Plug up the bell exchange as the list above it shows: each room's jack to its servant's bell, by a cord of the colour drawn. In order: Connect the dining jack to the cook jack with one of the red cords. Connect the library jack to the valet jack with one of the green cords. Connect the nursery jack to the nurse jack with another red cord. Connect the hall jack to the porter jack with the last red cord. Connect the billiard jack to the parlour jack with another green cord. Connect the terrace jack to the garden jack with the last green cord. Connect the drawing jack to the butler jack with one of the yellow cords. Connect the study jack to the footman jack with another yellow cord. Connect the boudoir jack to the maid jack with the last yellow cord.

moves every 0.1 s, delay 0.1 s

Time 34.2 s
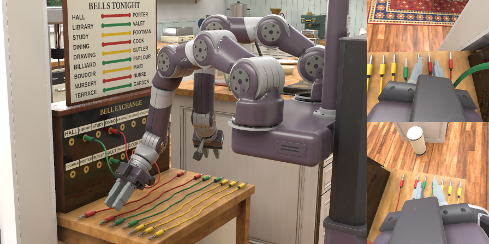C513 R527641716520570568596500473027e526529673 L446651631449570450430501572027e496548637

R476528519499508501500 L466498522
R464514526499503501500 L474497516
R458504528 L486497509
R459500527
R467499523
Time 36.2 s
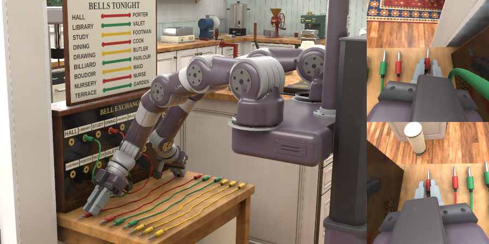C513 R499662735526571566593500462013e523566683 L431660641450571451431501572013e492568635

hold
hold
hold
R506487496 L506487496
R514476491 L513477491
R527477482 L526477483
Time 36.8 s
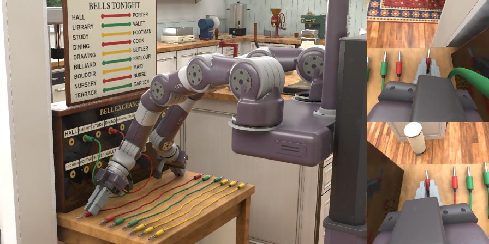C513 R500659734526571566593501463013e522558682 L432657640449571451431500572012e492560636

R539484474 L538484476
R544490471 L544490472
R545494470 L545493471
R545495470 L545495472500500500500
R545494470 L545495471
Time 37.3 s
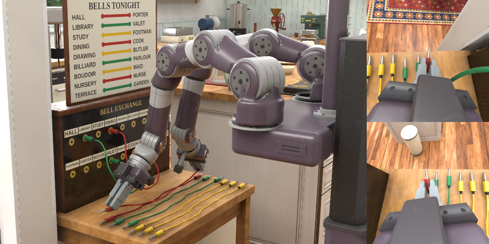C513 R521652720526571566593501463013e523543676 L453651627449571452431500573012e499544637

R543489471500499499500 L544494472499500500500
R538482473500496499500 L542489474499501500500
R522468483500491500500 L532476482499506500500
R506455493500487500500 L520462492500511500500
R495448499500485499500 L507453502500513500500
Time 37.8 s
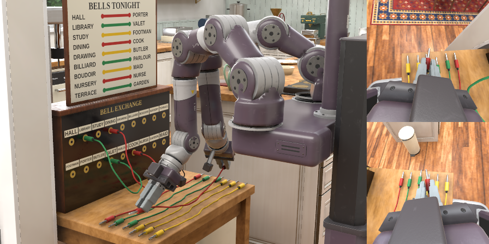C513 R538643708520571568595501470013e526533668 L473645615446571454435500576012e507536637

R490448503501485499500 L497451510499514500500
R486449505501484500500 L493449514499516500500
R485454506501483500500 L494451515500516500500
R483462507501482500500 L497457521501517501500
R481471507501482501500 L502465527502518502500
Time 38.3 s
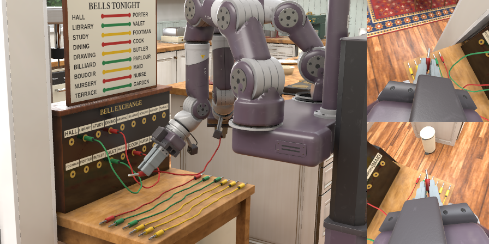C513 R531614710497571570600501504013e541503667 L473617621435572474462499592012e517506626

R479479508501482502500 L506476534504517502500
R478485509500481503500 L510486540505517501500
R478490509500481503500e508492515 L514494543506517501500e509496499
R478493509499482503500 L516498545507517500500e514501503
R478494508499482503500 L517500545507518500500
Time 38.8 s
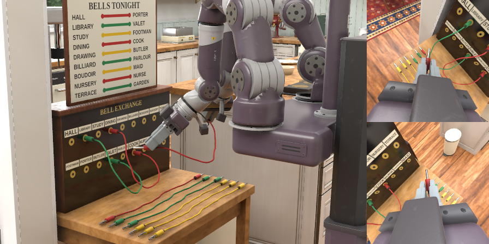C513 R520606714473570566594504534013e547497672 L477608639429571499490492599012e525501625

R478493508499482503500 L518499545507518500500
R478493507499482503500 L518498545507517499500
R478494507498481503500 L517499546507517498500
R477494508498481503500 L517500546508518497500
R476495509498482502500 L517500546508518497500
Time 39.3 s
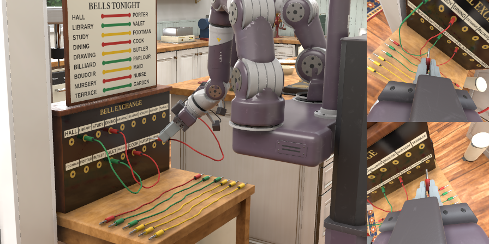C513 R506603719447570548574510566013e554496683 L487608666435569532524479595012e531503627

R472502511498483502500 L517501547507518497500
R469510513499485502500 L514503548506517497500
R472516512499491501500 L507511548505515497500
R480517509 L498519546505512497500
R489509504500499501500 L489526540504507498500
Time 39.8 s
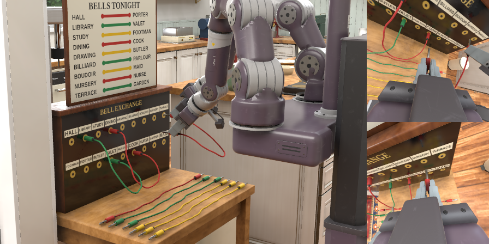C513 R491608726436570532556514582013e549505692 L492612693451567556549468581012e528512634

R497502499 L484530534502504499500
L481531531
L479532529
L482527523
L486520516
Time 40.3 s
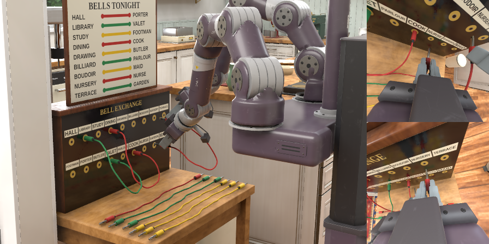C513 R490610727436570532556514582013e549506692 L484627710455567559553466578012e522529643

R500499499 L493509507
hold
hold
L500499499
hold
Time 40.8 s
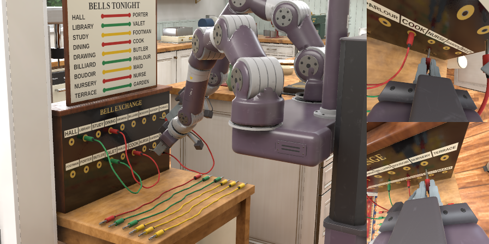C513 R490610727435570532555514582013e549506692 L480633715455567560553466578012e519536645

hold
hold
R499498498 L500499499
hold
hold
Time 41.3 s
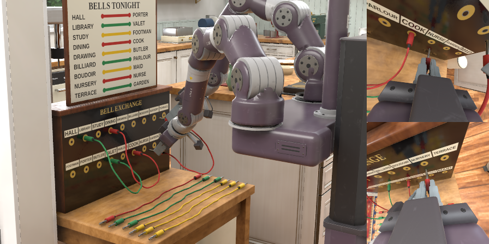C513 R489610727435570532556514582013e548506692 L480633715455567560553466578012e519537645

hold
R495499502500499499500 L495498503500501500500
R490499505 L490498508500502500500
R488499506500499499500 L487498509
R487498507 L488499508
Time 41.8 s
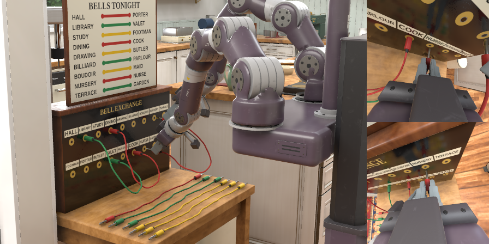C513 R485610729436570531554514583013e547507693 L476633718456567560554466577012e517538645

R487499507 L488499508
R487499508 L486499508
R486498508 L486499508
R485498509 L486499509
R484498510 L484498510
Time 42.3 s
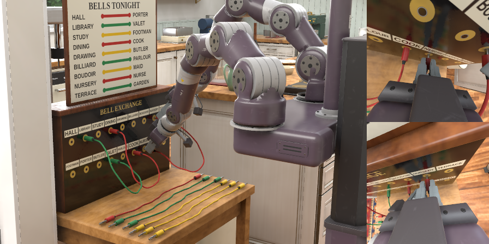C513 R481610732437572530555513583013e545510694 L471633721458568560554466577012e514542646

R484499510 L483498511502499501500
R487499508 L487499508
hold
hold
hold
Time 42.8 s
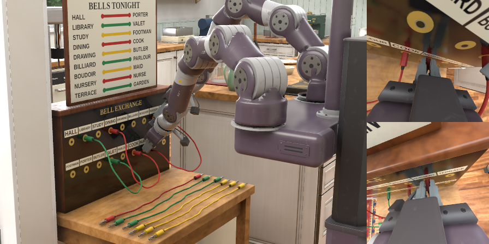C513 R479610733437572530555513583013e544511695 L469633723458569560554466577012e512543646

hold
hold
R496498502 L495498502
R500498498501500502514 L500498499502499502515
R502498498 L501499498
hold
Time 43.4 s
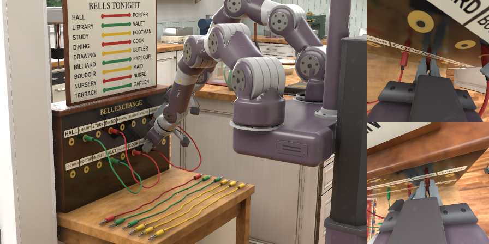C513 R479610733437571530554514583017e545509694 L469632723457568560554466577023e513542646

R502497497 L502497499
hold
hold
hold
hold
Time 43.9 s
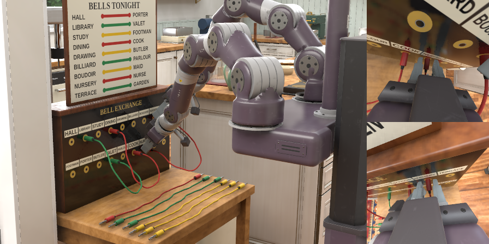C513 R479610733436571530554514583027e545509694 L469632723457567560554466577027e514542646

L506490490
R502497498 L513479481
R510488494 L518470474
R520480489500502500500 L522465469
R530478485501507499500 L523463467
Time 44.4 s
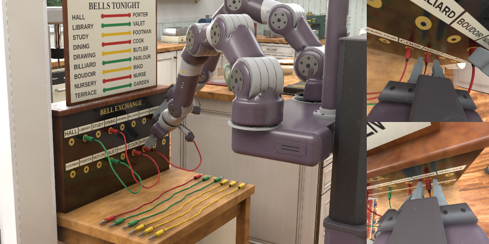C513 R482607732436571530555514583027e548504692 L475623714457567561554465577027e518526640

R536481483502511499500 L522464466
R532490484502515499500 L518468462498497500500
R527500487501518498500 L512473458497494501500
R525505490501518497500 L501483454496489502500
R525506490502518497500 L492492451494485503500
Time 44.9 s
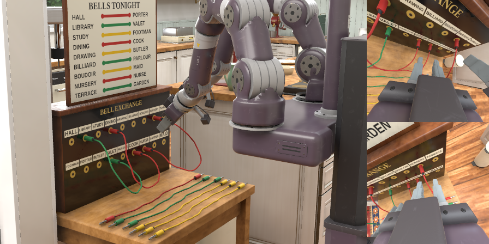C513 R498601725447571547574511566027e552497682 L485606693452567557550467581027e525506628

R525507490502519497500 L487499452493483503500
R526507489502519497500 L486501452493482503500
R526506489502519497500 L485501452493482503500
R526506489502519497500 L485501452493482502500
R524508489501518497500 L486502452493482502500
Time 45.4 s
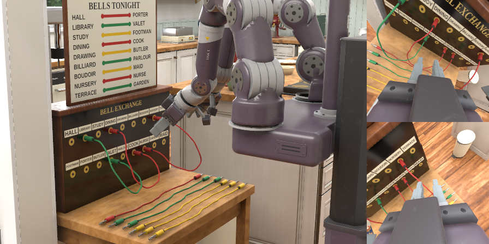C513 R512605719470571564593505538027e547498674 L477606668436570531523479595027e525502625

R524511490501518497500 L486502452493482502500
R523516492501519498500 L486502452492482501500
R520523493500519498500 L486502452492482501500
R517533495500519498500 L487503453493481500500
R513541498500518499500 L488506455493482500500
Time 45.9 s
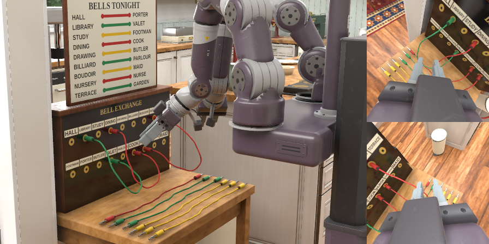C513 R523612716494571570600501507027e540504671 L470607645430571503495490599027e521501624

R510547501500517500500 L489513460494482500500
R508550502500516500500 L492522466495481500500
R506551504500515500500 L495534475497481500500
R502549507499514501500 L498543482498482500500
R489539515499511501500 L500548487499483500500
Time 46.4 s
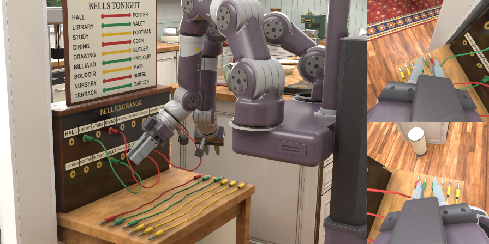C513 R528639716519570569597499474027e527529673 L464618626435571473461499592027e512511628

R476528522500508501500 L500550490500484500500
R474515522 L498550493500485500500
R478504518 L493547498500486500500
R487499510 L480534509501489500500
L469520518501494500500
